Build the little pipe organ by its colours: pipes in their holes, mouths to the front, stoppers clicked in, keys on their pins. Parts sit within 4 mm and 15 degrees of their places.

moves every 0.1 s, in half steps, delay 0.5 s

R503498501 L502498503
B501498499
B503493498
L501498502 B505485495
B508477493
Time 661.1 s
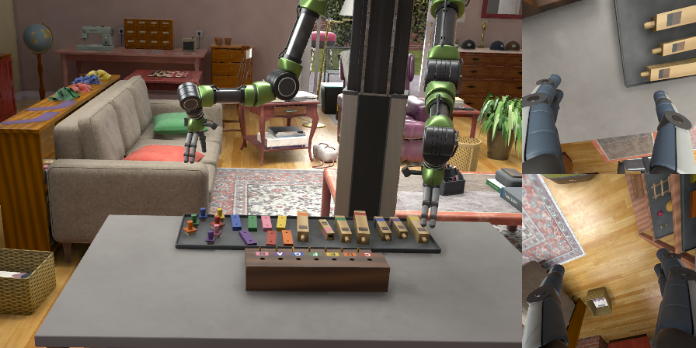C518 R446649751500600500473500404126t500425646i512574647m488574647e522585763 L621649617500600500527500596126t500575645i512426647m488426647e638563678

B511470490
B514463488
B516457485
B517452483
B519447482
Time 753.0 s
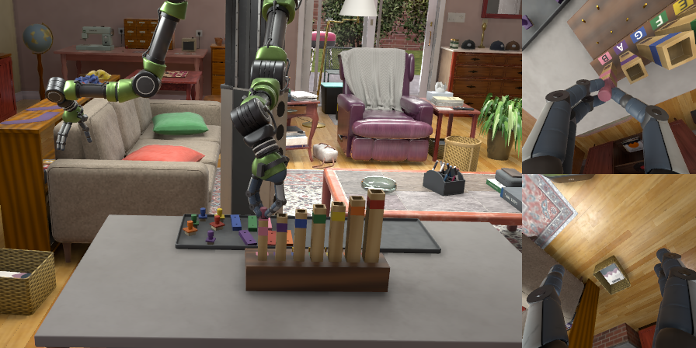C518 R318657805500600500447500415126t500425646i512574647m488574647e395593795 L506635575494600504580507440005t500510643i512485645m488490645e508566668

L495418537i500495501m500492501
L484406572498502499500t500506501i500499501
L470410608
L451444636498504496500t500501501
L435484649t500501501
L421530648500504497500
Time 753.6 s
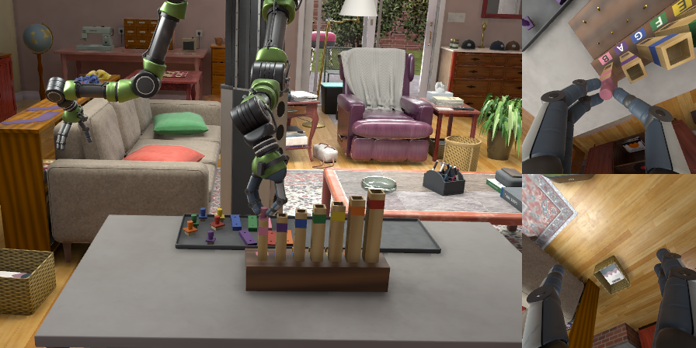C518 R318657805500600500447500415126t500425646i512574647m488574647e395593795 L505633575494600504580507440017t500516644i512480646m488485646e508567669

L414566637500504497500
L412598624500504497500
L413618613500504497500
L418630601498504496500
L420640592
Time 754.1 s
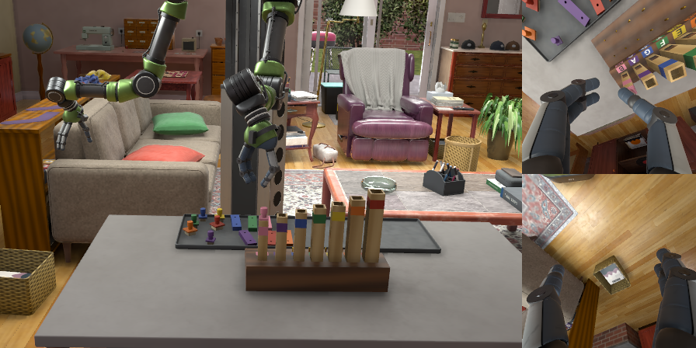C518 R318657805500600500447500415126t500425646i512574647m488574647e395593795 L499619594495600502579505439026t500522645i512479647m488479646e506581686

L424646582497504497500
L430648572498504499500
L445628556498504499500
L461600540
L478562523
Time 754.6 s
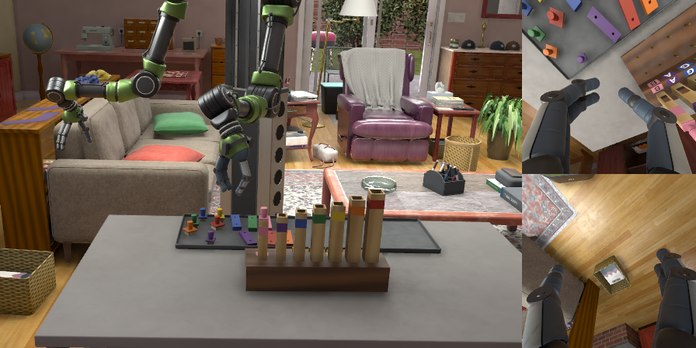C518 R318657805500600500447500415126t500425646i512574647m488574647e395593795 L484634615498600502577503437026t500522646i512479647m488479646e504591706

hold
hold
hold
hold
hold
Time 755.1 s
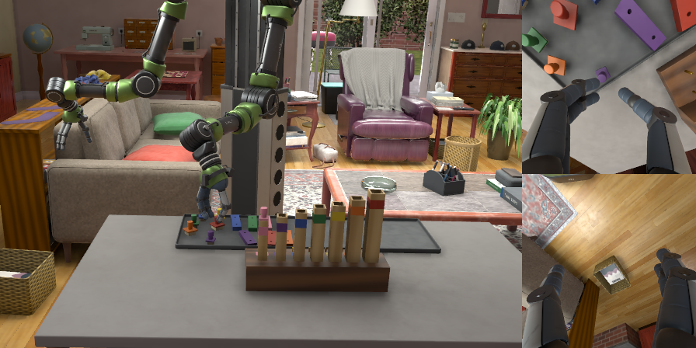C518 R318657805500600500447500415126t500425646i512574647m488574647e395593795 L470662630500600501576500435026t500522646i512479647m488479646e502593713

hold
hold
L503500500
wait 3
L504512498498500499500
L504526498498502499500
L504536498
L504538501
L504534501
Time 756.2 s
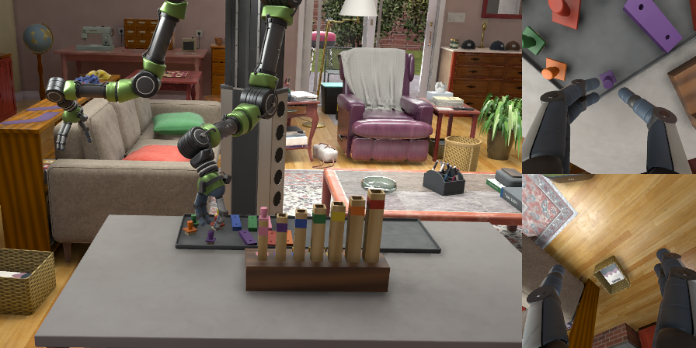C518 R318657805500600500447500415126t500425646i512574647m488574647e395593795 L468666631500600501576501435026t500522646i512479647m488479646e502593713

L504528501
L503518500
hold
hold
hold
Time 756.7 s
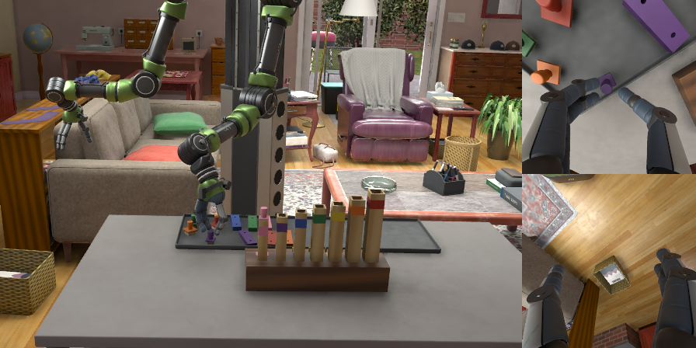C518 R318657805500600500447500415126t500425646i512574647m488574647e395593795 L468671631501600500575500434026t500522646i512479647m488479646e501592712

hold
L500500503t500495500i500505500m500504500
L500502503
Lt500494500i500505500m500504500
Lt500495500i500505500m500504500
Lt500495500i500505500m500504500
Lt500495500i500505500m500504500
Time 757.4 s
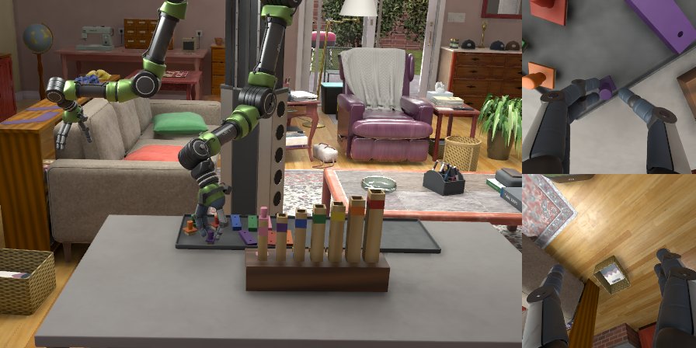C518 R318657805500600500447500415126t500425646i512574647m488574647e395593795 L469674631501600500575500434026t500522646i512479647m488479646e500592711

Lt500499500i500501500m500504501
L502496501m500505500
L502486501t500493497i500506498m500503498
L503470500t500487495i500510497m500506497
L511440493499498502500t500487495i500510497
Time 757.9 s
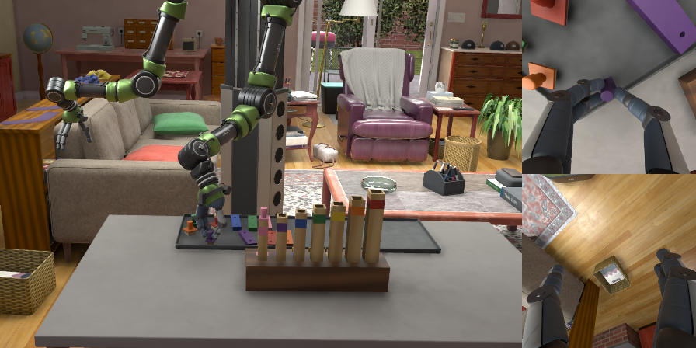C518 R318657805500600500447500415126t500425646i512574647m488574647e395593795 L468675631501600500575500434012t500515646i512486647m488485646e500592711

L521410484i500510496m500507497
L542386465500494503500t500490496
L562374445502494501500
L579374425503492503500t500489495i500511495m500508496
L589380413503492503500t500487494i500512495m500510496
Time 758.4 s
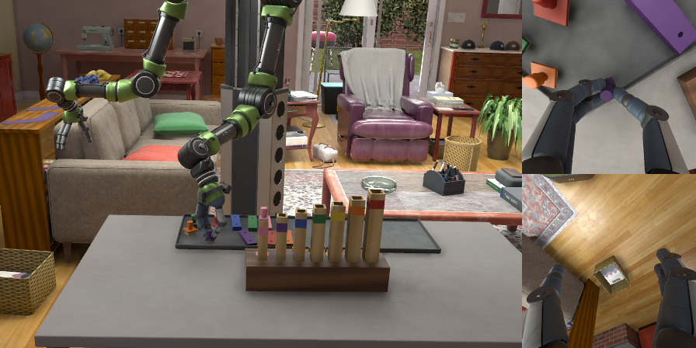C518 R318657805500600500447500415126t500425646i512574647m488574647e395593795 L468673631500600500575500434008t500512645i512487647m488487646e501592712

L597388406502492501500t500490496i500510496m500507497
L602392400502490501500
L604398397502490501500
L607402394502490501500
L608412390500492503500
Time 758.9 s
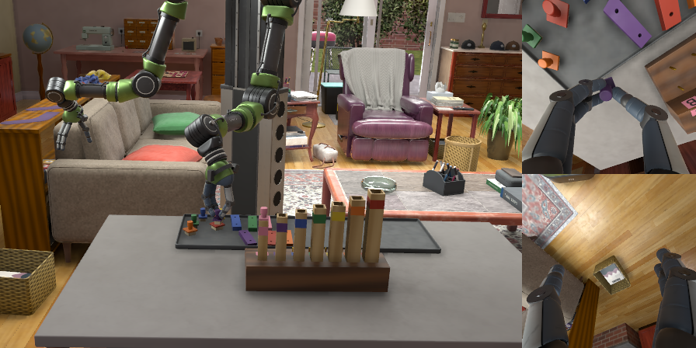C518 R318657805500600500447500415126t500425646i512574647m488574647e395593795 L476653624499600500577501436007t500511645i512487647m488487646e503592711

L609422385500492503500
L609440380500492503500
L601458379502492501500
L583482397502492501500m500508497
L558500421t500488495i500512495m500509497
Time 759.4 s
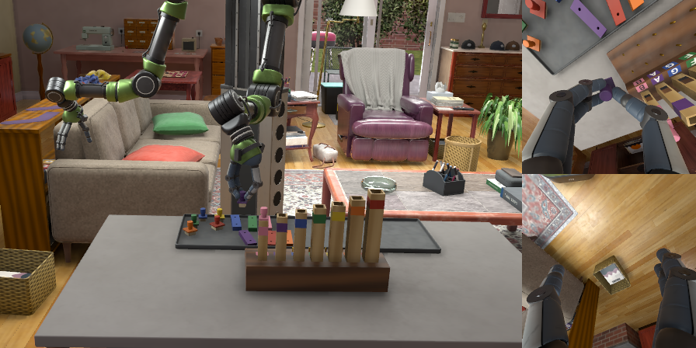C518 R318657805500600500447500415126t500425646i512574647m488574647e395593795 L494633605497600501581503441007t500511645i512487647m488487646e506587697

L534508453t500487494i500513495m500510496
Lt500486494
Lt500489495i500512495m500509497
Lt500491496i500510496m500507497
L502498501
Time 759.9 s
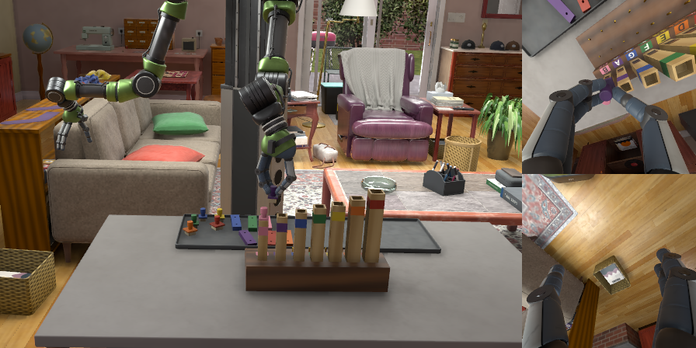C518 R318657805500600500447500415126t500425646i512574647m488574647e395593795 L513623582496600503584505446007t500511645i512487647m488487646e511574676

hold
L502500501500498500500
L502512501501492498500
L500524500501486496500
L500528500501486496500
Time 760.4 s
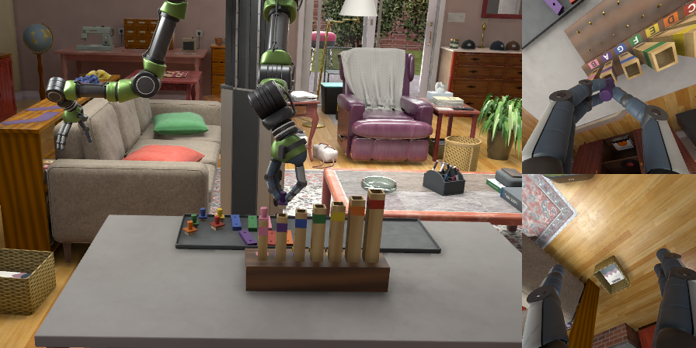C518 R318657805500600500447500415126t500425646i512574647m488574647e395593795 L517624576495600503584505447007t500511645i512487647m488487646e512569670

L500522500
L502518501
L500518503
L502514504
hold
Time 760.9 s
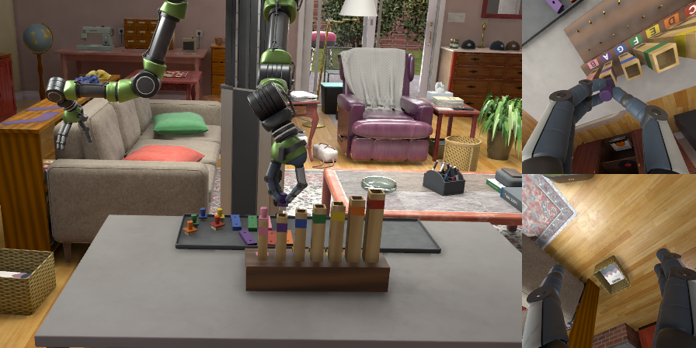C518 R318657805500600500447500415126t500425646i512574647m488574647e395593795 L517625576496600503586505449007t500512645i512487647m488487646e512568670

hold
hold
hold
hold
hold
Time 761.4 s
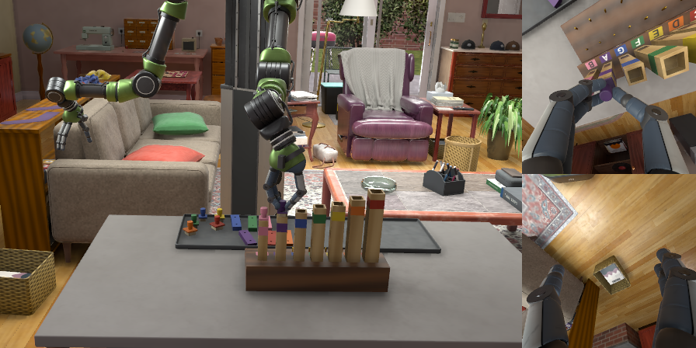C518 R318657805500600500447500415126t500425646i512574647m488574647e395593795 L517629576497600503588504453007t500512645i512487647m488487646e511567668

L500498503
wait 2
L500512503t500487494i500514494m500511496
L500524503t500485494i500515494
L502534504
L502538504
L502538504t500484493i500516493m500513495
Lt500481490i500517493m500514494
L502522504t500479489i500518492m500516493
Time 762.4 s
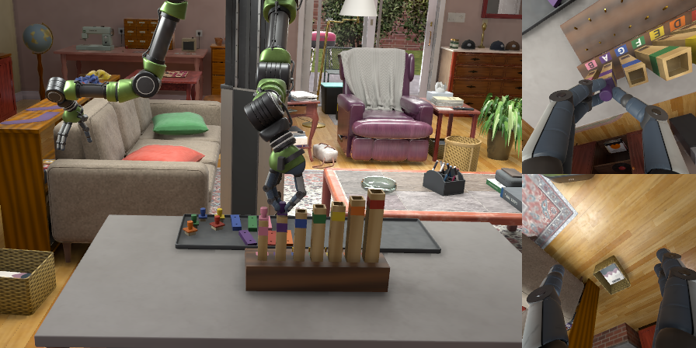C518 R318657805500600500447500415126t500425646i512574647m488574647e395593795 L517631576497600503588504453007t500511645i512487647m488488646e511567669

L500510506
L500506506
hold
hold
hold
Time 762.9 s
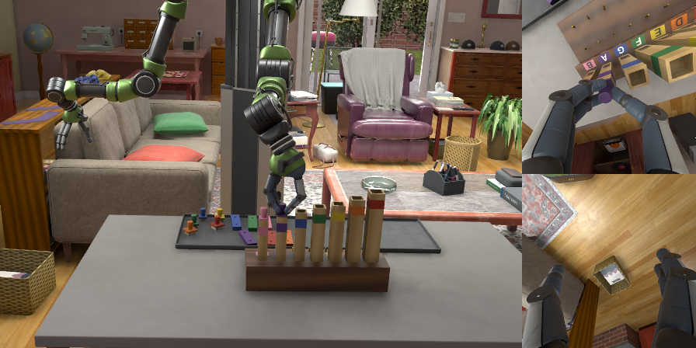C518 R318657806500600499447500415126t500425646i512574647m488574647e394592795 L517632576498600502588503453005t500510644i512488646m488488646e511566667

hold
hold
Lt500485493i500514495m500512495
L502504504t500495498i500505499m500504499
Lt500501500i500499500m500499500
